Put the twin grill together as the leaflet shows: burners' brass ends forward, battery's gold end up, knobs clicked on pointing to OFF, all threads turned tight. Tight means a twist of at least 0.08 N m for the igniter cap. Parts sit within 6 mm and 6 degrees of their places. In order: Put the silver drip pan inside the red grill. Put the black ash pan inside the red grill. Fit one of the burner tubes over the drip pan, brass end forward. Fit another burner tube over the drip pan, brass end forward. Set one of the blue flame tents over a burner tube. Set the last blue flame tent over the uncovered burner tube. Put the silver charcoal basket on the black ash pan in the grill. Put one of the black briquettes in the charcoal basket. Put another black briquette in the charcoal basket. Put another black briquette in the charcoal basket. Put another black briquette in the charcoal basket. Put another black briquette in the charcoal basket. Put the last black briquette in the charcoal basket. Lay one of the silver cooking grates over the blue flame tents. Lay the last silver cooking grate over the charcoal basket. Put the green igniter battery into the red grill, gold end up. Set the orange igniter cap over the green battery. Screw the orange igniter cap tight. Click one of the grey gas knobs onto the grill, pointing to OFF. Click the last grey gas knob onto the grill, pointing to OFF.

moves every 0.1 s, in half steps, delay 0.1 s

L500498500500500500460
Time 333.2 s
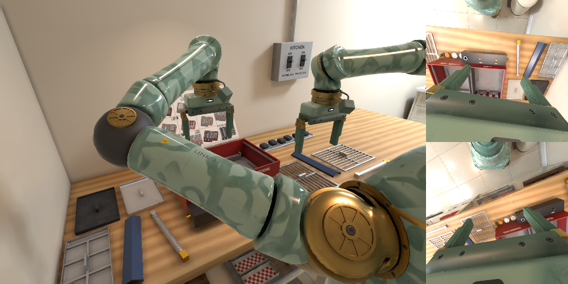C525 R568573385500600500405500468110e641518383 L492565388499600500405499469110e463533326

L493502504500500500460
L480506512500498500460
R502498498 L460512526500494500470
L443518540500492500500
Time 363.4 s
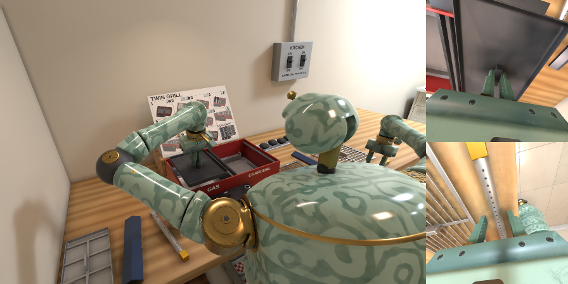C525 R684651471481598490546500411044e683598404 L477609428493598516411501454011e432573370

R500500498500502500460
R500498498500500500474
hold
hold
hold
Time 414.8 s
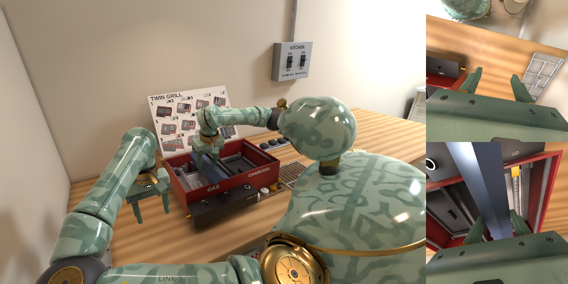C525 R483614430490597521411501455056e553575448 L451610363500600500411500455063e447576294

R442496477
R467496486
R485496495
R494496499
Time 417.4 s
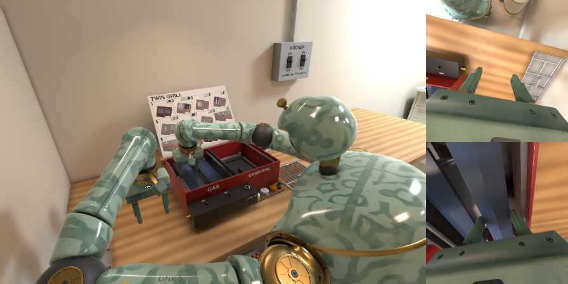C525 R468629437490598520411500455056e543588441 L452610363500600500411500455063e447576294

R502518498
R502512498
hold
hold
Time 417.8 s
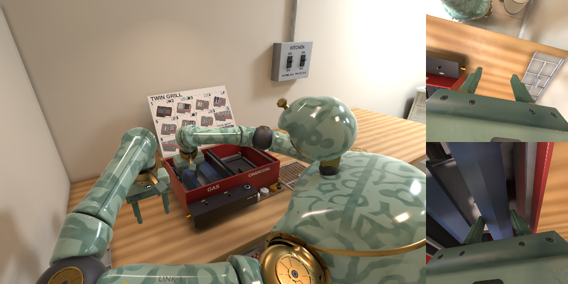C525 R468632437490598520411500455056e544590442 L452610363500600500411500455063e447576294

R500500500500500500510
R500500500500500500508
hold
R502500500
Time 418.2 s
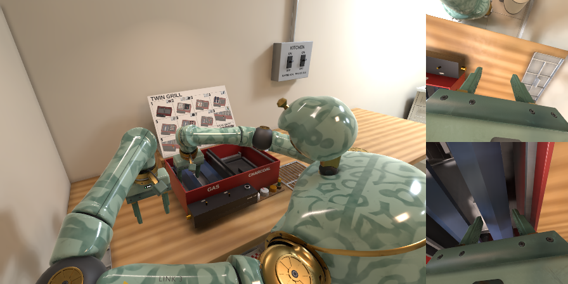C525 R468632437490598519411500455064e544590442 L452610363500600500411500455063e447576294

R502496500 L500500498500500500470
R502480500 L485506497502500502500
R502462500 L464516495505500503500
R500438498 L440528494507500503500
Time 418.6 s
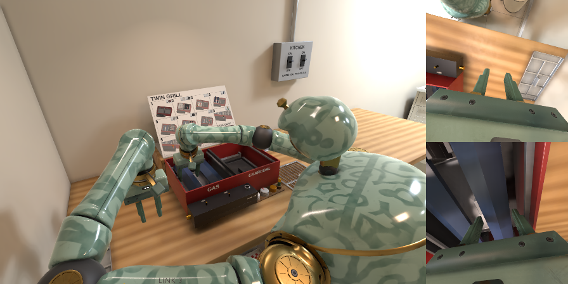C525 R468627437490598519411500455064e544587441 L446613362499600503410500455033e447579293

R504418499 L419536492511498506500
R519404504498500498500 L400544488516498507500
R541408510 L389548488516500507500
R574438522495502497500 L387550488516500509500
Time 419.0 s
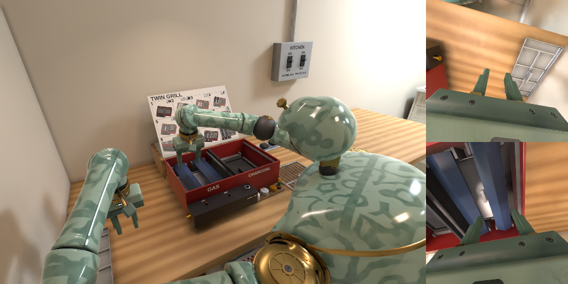C525 R472609438490598519411500455064e546575441 L426622360496599511411501455033e446589288

R604472532491500496500e585484579 L387550488516498511500
R620492537489500494500e598494582 L400544490514498509500
R621500535491500494500e602498571 L416536490512498508500
R621502535491500494500e604500561 L439526492509500506500
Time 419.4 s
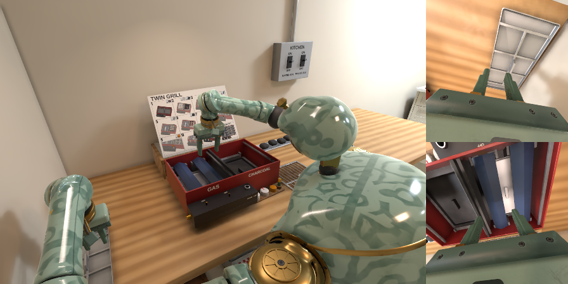C525 R496605446492599513411499455064e567573458 L404632357491597521411501454033e446596286

R621500535490500492500e604500548 L464514495505500505500
R623500534488502492500 L484504499
R621502535489502494500
R619502533491500494500
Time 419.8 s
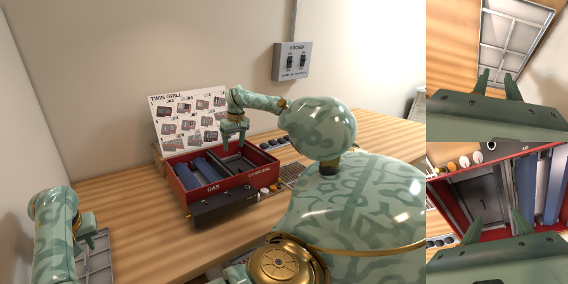C525 R522605454495600506411499455064e591574468 L399634356489597523411500454033e446598287

R615502532490500492500
R597510527493500493500
R573520520493500495500
R543524512
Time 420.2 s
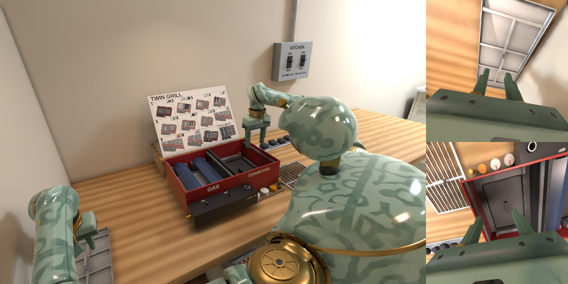C525 R543607460498600500411499455064e612576469 L399634356489597523411500454033e446598287

R517522505
R504514499
hold
hold
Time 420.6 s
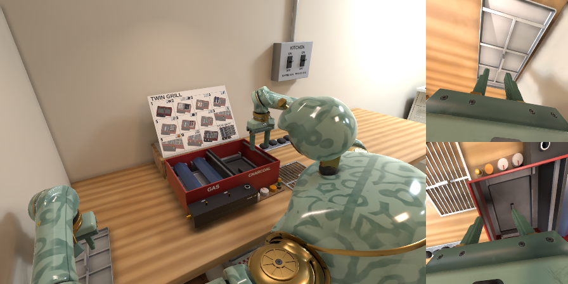C525 R545611461500600500411500455064e614578469 L399634356489597523411500454033e446598287

hold
L495514497
L491532494502502502500
L489546496
L492552500
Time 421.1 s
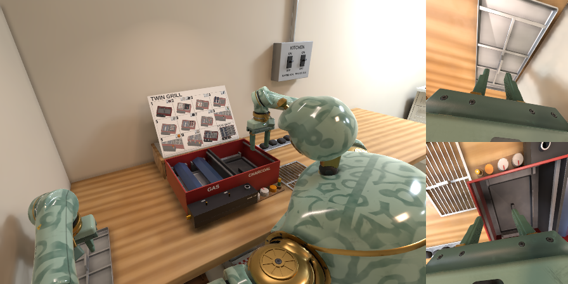C525 R545611461500600500411500455064e614578469 L398639356488596524411500455033e446600286

L496544503
L498528502
L500514500
L502504500500500500467
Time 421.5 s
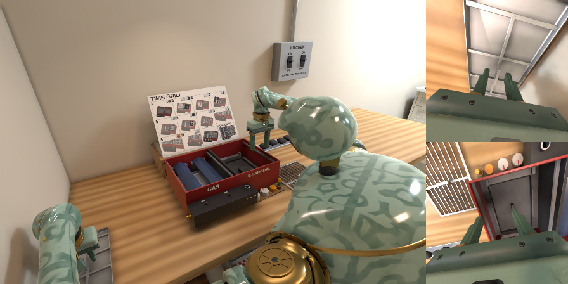C525 R545611461500600500411500455064e614578469 L397647356488597523411500455033e447603286

L502500500
hold
hold
hold
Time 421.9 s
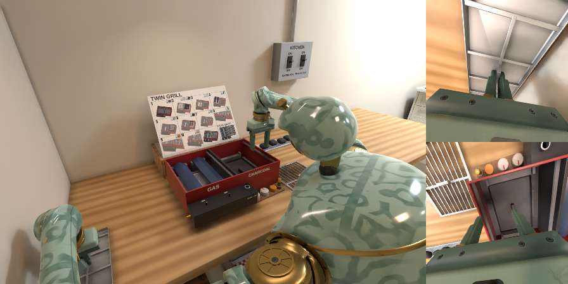C525 R545611461500600500411500455064e614578469 L397648356488597523411500455005e447603286

hold
L500480500
L500460500
L502436500
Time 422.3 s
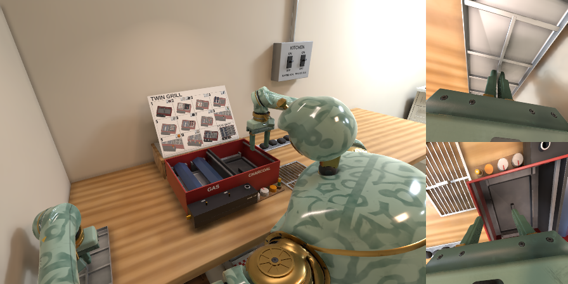C525 R545611461500600500411500455064e614578469 L397644356489597523411500455005e446602287

L504418499
L502406500
L507404505e495456517
L527402523500502500500e497454523
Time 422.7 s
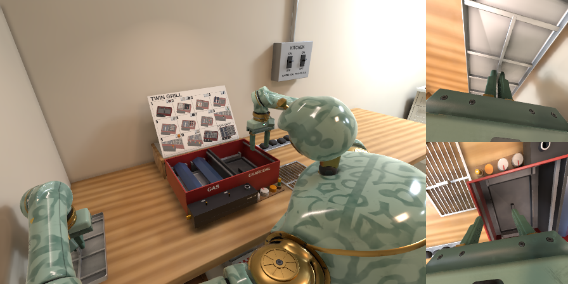C525 R545611461500600500411500455064e614578469 L397625357489597523411500455005e445594289

L549406541e499456525
L573436561500504500500
L588470574500506500500
L596488581
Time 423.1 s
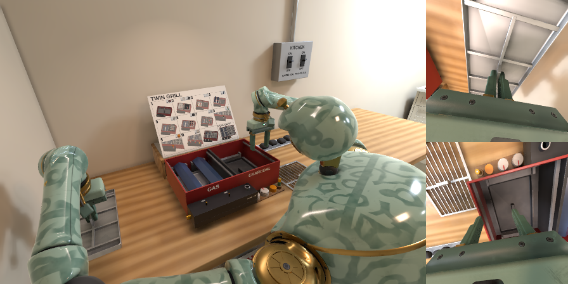C525 R545611461500600500411500455064e614578469 L412612369489597524410500457005e445587296

L598494580500504500500
L600494580500506500500
L600496582
L598498580500504498500
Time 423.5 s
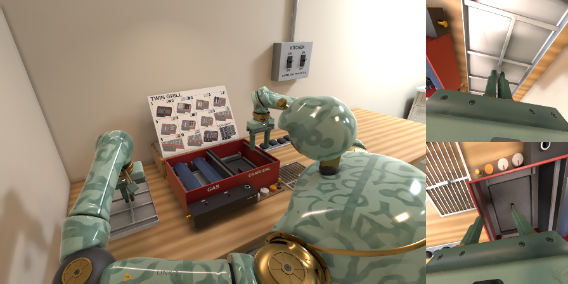C525 R545611461500600500411500455064e614578469 L433611388489597524409499459005e445584308

L595496579500506498500
L595496579
L598496580502504500500
L598496580502506500500
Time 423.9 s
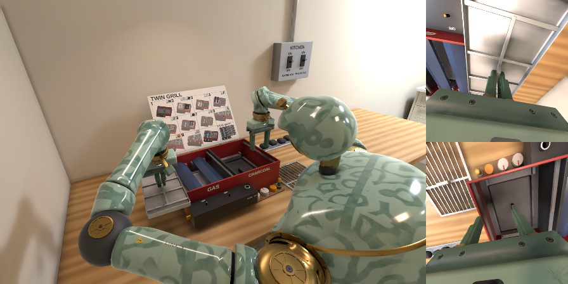C525 R545611461500600500411500455064e614578469 L454611406490597524407500462005e448579325

L597498578
L595496579502504500500e541492590
L596496581502504500500
L596498581500504500500
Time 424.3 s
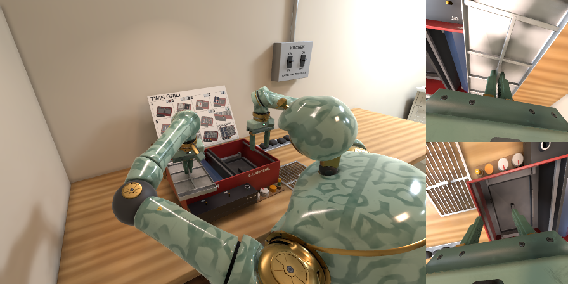C525 R545611461500600500411500455064e614578469 L474612424491597524406500465005e457577345

L593496577500504500500
L583496569502504500500
L571496557
L549496539502502502500
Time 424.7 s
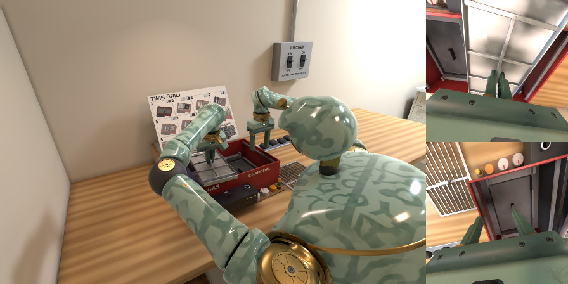C525 R545611461500600500411500455064e614578469 L493611440492597524406500467005e471574362

L529496525
L513496512502502500500
hold
hold
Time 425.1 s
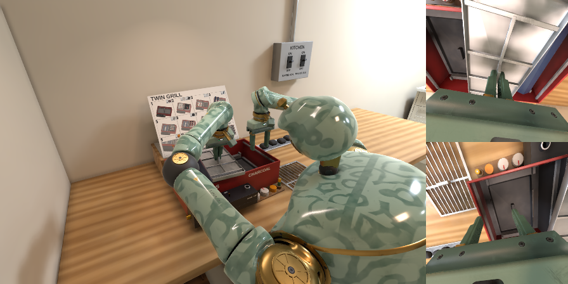C525 R545611461500600500411500455064e614578469 L496611444492597525405500468005e475574365

hold
hold
B498496502
B495488505
B491481508
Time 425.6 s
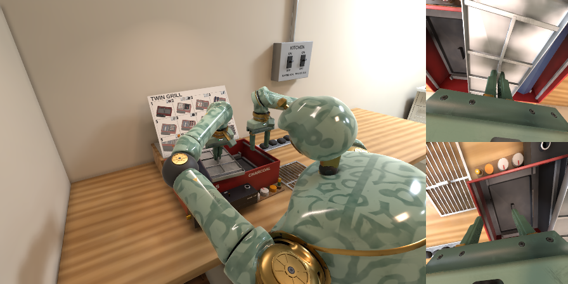C525 R545611461500600500411500454064e615578471 L497612443492597525405500468005e477575365

B487474511
L504496497 B485468513
B483463515
B481459517
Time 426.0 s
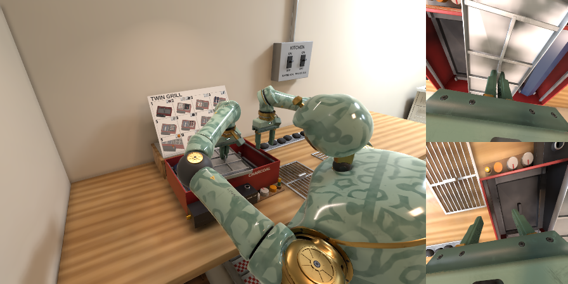C525 R555611465500600500413500451064e624578477 L507611446491597524407500464005e490574366

B480457518
B480457518
B480458517
B482461516
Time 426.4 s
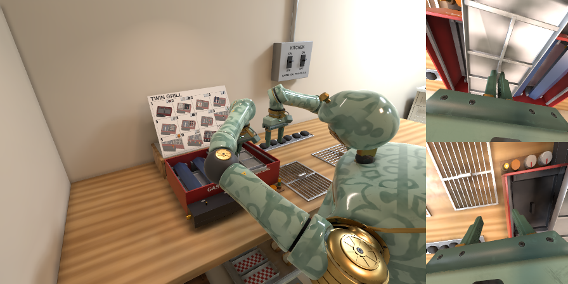C525 R567611472500600500416500446064e635578487 L521611449489597524409500459005e507574369

B484466514
B486471512
B489478509
B493485506
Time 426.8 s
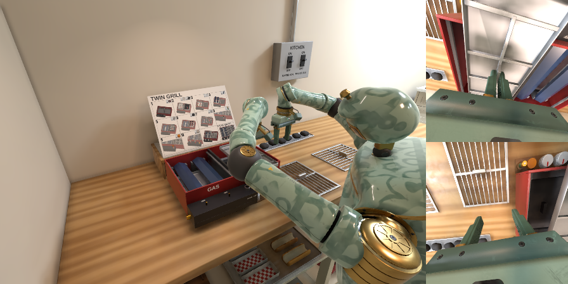C525 R575611476500600500418499443064e642578494 L529611452488597523410500456005e519574371

B497493503
hold
hold
hold
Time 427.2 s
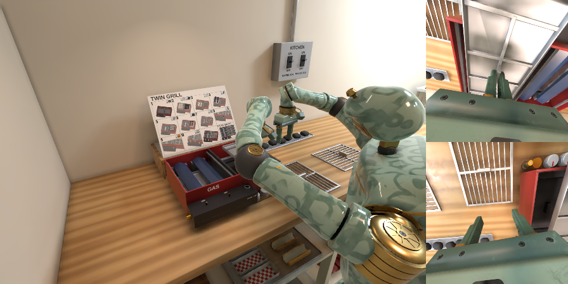C525 R576611477500600500418500443064e643578495 L531612453488597523411500455005e521575372

hold
hold
hold
hold
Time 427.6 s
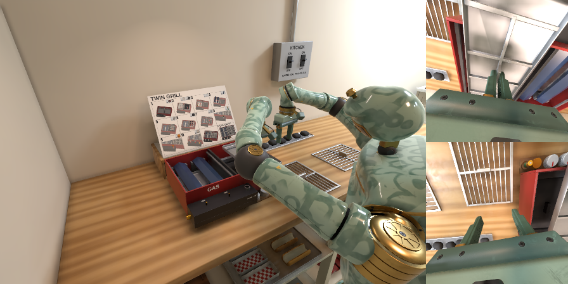C525 R576611477500600500418500443064e643578495 L531611453488597523411500455005e521574372

hold
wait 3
L495498513
L486500531500500502500
L479502549
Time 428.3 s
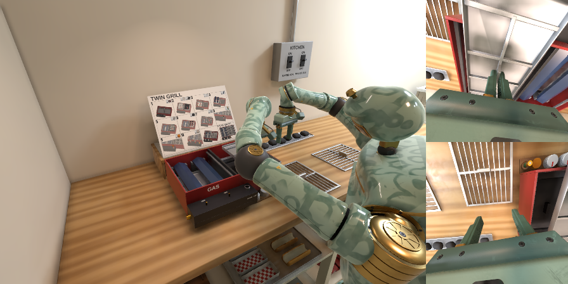C525 R576611477500600500418500443064e643578495 L530612455488597523411500455005e523575374

L477502558503500504500
L481502547
L488504531
L495516515
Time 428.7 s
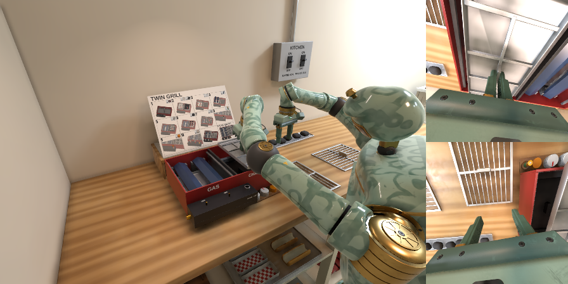C525 R576611477500600500418500443064e643578495 L524613466487596523411499455005e533577383

L499532504
L500554498
L502570498
L502566498
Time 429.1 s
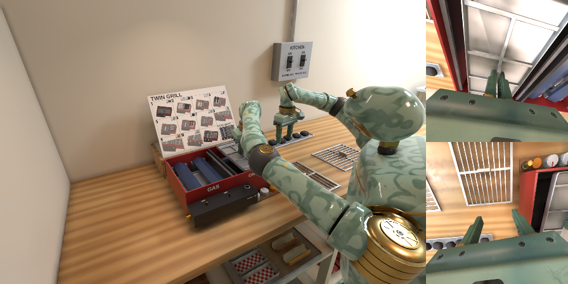C525 R576611477500600500418500443064e643578495 L524625467486596524411498455005e530584383

L502550498
L502534498
L502524498
L502512500
